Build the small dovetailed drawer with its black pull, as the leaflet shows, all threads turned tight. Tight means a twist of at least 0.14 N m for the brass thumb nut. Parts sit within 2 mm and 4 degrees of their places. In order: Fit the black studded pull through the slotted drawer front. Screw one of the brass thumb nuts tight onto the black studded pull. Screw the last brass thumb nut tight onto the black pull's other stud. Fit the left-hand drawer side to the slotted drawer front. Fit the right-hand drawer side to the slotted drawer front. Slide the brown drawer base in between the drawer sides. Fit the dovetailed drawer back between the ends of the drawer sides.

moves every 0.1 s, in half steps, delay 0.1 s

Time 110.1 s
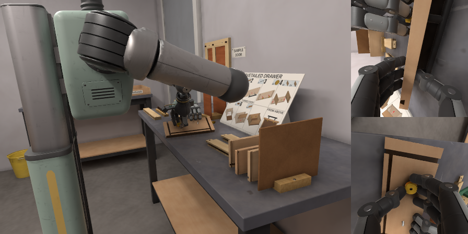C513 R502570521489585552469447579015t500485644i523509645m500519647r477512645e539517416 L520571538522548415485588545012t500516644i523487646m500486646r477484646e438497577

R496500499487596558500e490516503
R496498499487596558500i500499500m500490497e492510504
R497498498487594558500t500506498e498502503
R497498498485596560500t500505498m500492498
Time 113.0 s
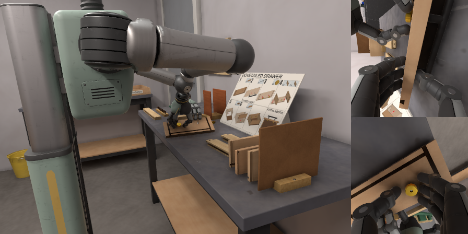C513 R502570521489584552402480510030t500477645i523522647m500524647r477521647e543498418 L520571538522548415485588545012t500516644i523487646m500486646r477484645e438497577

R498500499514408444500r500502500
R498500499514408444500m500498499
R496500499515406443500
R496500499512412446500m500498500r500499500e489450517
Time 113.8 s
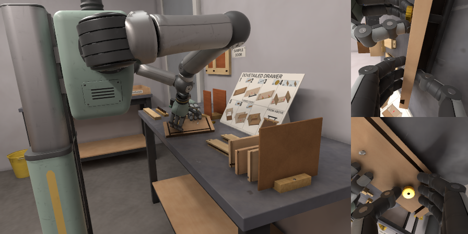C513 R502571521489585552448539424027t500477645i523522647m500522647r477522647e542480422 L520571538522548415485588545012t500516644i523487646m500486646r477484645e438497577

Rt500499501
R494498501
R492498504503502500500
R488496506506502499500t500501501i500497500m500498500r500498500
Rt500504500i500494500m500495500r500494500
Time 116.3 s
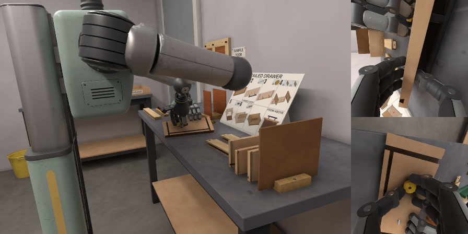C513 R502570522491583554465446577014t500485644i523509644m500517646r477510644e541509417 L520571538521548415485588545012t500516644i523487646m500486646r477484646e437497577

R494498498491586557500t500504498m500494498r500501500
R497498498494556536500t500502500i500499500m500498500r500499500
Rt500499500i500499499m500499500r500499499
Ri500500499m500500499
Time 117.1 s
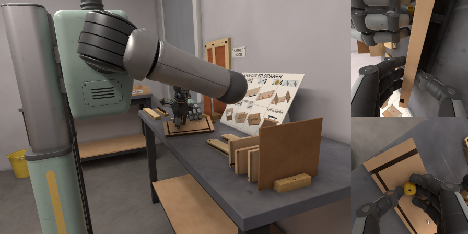C513 R501570522490584554524449583019t500482644i523510644m500519646r477511644e538519416 L520571538522548415485588545012t500516644i523487646m500486646r477484646e438497577

Rm500506500
Rt500497500
R498498499501496496500t500499500m500504501
R498498499504474483500t500501500m500503501
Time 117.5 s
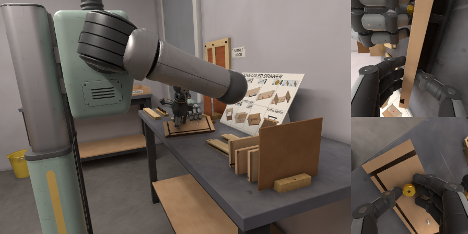C513 R501570522490583554524449583027t500478644i523514644m500523646r477515644e538519416 L520571538522548415485588545012t500516644i523487646m500486646r477484646e438497577

R498500499507454469500m500503501
R500500497506464477500
R498500496502486491500m500502501
hold
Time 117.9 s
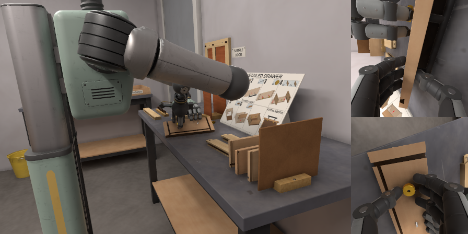C513 R501570522491583555496445583027t500479644i523515644m500524646r477516644e539516416 L520571538522548415485588545012t500516644i523487646m500486646r477484646e437497577

Rm500501501
Rm500500501
R497500500498500499500
R497502500497500498500t500499501i500504502m500499500r500503502
Rt500502501i500501503m500495500r500500502
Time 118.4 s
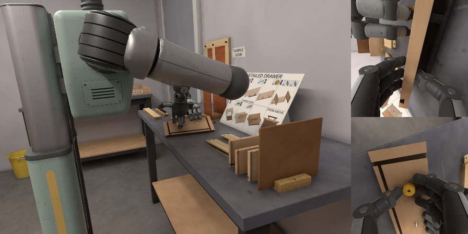C513 R501570522491583554495445583027t500479644i523515644m500524647r477516644e539516417 L520571538522548415485588545012t500516644i523487646m500486646r477484646e437497577

Rt500498501m500493500r500499502
Ri500497501m500490500r500497501
Rt500504499i500499500m500498500r500499500
Rt500516495i500493498m500495498r500493498
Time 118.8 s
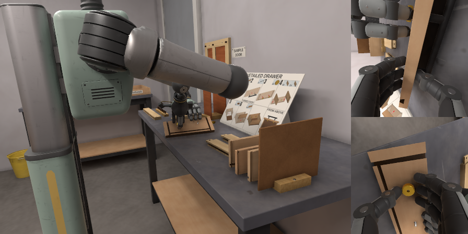C513 R501570522492584554495445584022t500478645i523516647m500518647r477516647e539515417 L520571538522548415485588545012t500516644i523487646m500486646r477484646e438497577

Rt500525489i500489495m500491496r500488495
Rt500525488i500488495m500489496r500488495
R500498500499508504500t500521490i500491496m500486495r500491496
R500498500494542526500t500518492i500495499m500482494r500496499 Lt500478489i500505498m500511496r500517493
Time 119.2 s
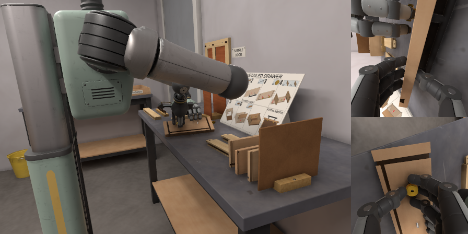C513 R501571522492584554496446584016t500488642i523505642m500521646r477505642e539515417 L520571538522548415485588545012t500516644i523488645m500486645r477484645e438497577

R500498500491578549500t500516493r500498500e485530503
R500498500490596561500t500515494m500480494
R501498498489592558500t500511495m500487496
R498498499493558538500t500503498m500496499
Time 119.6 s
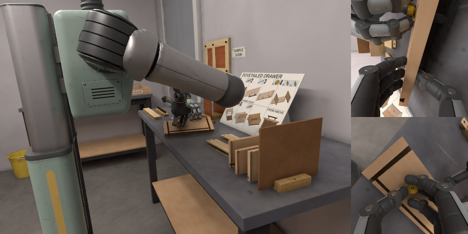C513 R501571522492584554557460572013t500489642i523501642m500520646r477502642e536521417 L520571538522548415485588545012t500516644i523488645m500486645r477484646e438497577

R500498500498524516500t500499499i500502500m500502500r500501500
Ri500503501
Rt500499499i500505501m500503500r500502500
Rt500499500r500502500
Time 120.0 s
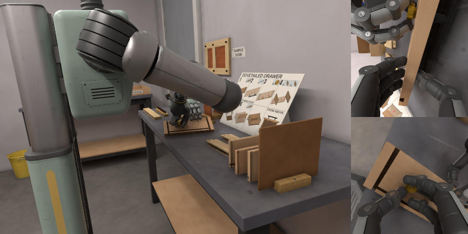C513 R501571522491584553573469561016t500487642i523499640m500521646r477503642e534525417 L520571538522548415485588545012t500516644i523488645m500486645r477484646e438497577

R500498500t500498500i500508502m500505501r500504500
Rt500496500i500510503m500506501r500505501
Ri500510503m500507501
Ri500506502
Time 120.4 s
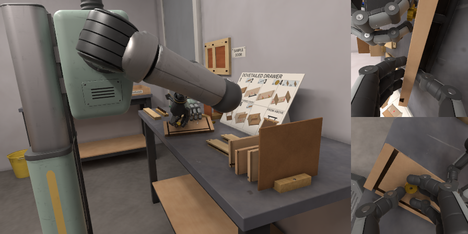C513 R501571522491584553573469561023t500483643i523507642m500524646r477507642e534525417 L520571538522548415485588545012t500516644i523488645m500486645r477484646e438497577

Ri500501500m500506501r500501500
Ri500498500m500506501
Rt500501500i500498499
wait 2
R500498497
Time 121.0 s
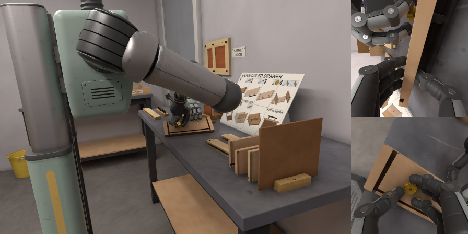C513 R501571522491584553573469561027t500482642i523508642m500528646r477508642e534525417 L520571538522548415485588545012t500516644i523488645m500486646r477483646e438497577

R500496497501494496500
R500496497503464477500t500501500
R498498499508432455500
R498498499510416446500m500501500e520458501
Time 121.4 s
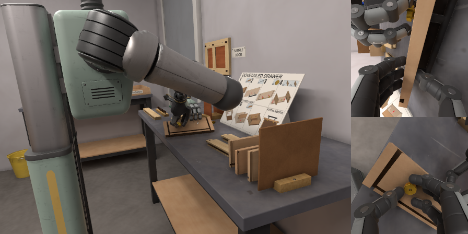C513 R501570522492584553557460572030t500482643i523508642m500530647r477508642e535523417 L520571538522548415485588545012t500516644i523487646m500486646r477484646e438497577

R500498497508418448500t500502499m500499500
R498498499505448468500
R498498499502480488500t500502499m500498500
R498498499501496498500m500498500
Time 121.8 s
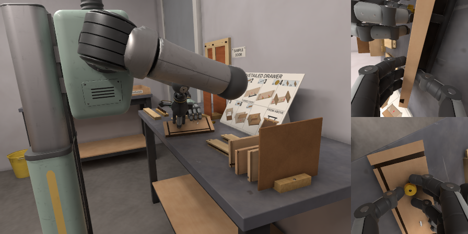C513 R501570522492584553504447585029t500483642i523508642m500530647r477508642e539516418 L520571538522548415485588545012t500516644i523487646m500486646r477484646e438497577

Rm500498500
Rt500502499m500498500
Rt500499500i500504501m500499500r500505501
R498496499498502499500t500495501i500512503m500502500r500512503
R498494499t500492502i500513504m500503500r500513503
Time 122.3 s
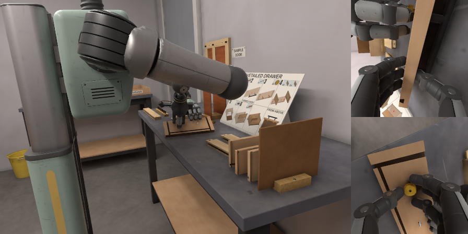C513 R501570522492584553504447585028t500482642i523510642m500528647r477510643e539516417 L520571538522548415485588545012t500516644i523487646m500486646r477484646e438497577

Rt500491502i500511503m500504500r500511503
Rt500492502i500507502m500502500r500507502
Rt500497501
hold
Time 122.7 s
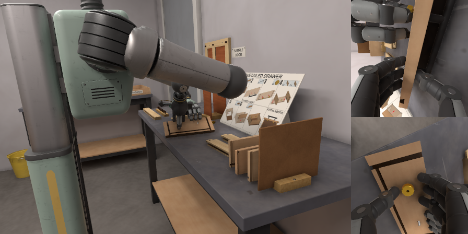C513 R501570522492585553504447585040t500473645i523523646m500531646r477523646e539515418 L520571538522548415485588545012t500516644i523487646m500485646r477484646e437497577

Rt500501500i500499500m500499500r500499500
R501498493t500503500i500499500m500495500r500499500
R502496491504494498500
R501496493508468481500m500495500
R501498496507444465500m500495500
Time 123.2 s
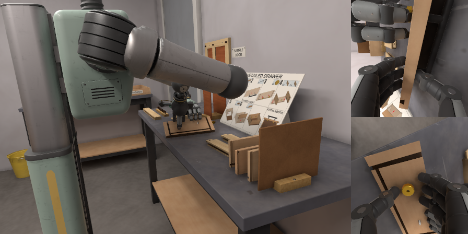C513 R501569522492584554502446584035t500475645i523523646m500527646r477523646e539515417 L520571538522548415485588545012t500515644i523487646m500485646r477484645e437497577

R500498497504456473500t500502500i500499500m500499500r500499500
R500498497502484488500t500506498i500497499m500499499r500497499
Rt500500501i500500501m500498500r500500501
Rt500499500i500501500r500501500
